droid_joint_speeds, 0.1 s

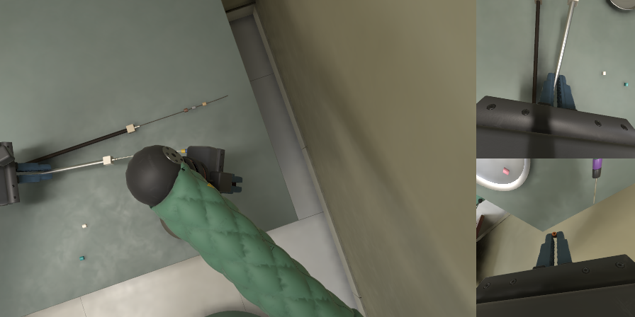R joints 40 -5 -67 69 13 -116 138, 703 173 879, 9 -53 -84, 99 17 0, 7. L joints -1 53 -14 89 80 -63 -67, 632 546 824, 20 -45 -87, -91 -41 0, 7. Torso joints 930. Camera 688 167 1677, 8 1 -100, 25 -97 1

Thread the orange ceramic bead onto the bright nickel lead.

[0.00, 0.00, 0.00, 0.00, 0.00, 0.00, 0.00, 0.96, 0.00, 0.00, 0.00, 0.00, 0.00, 0.00, 0.00, 1.00, 0.000]
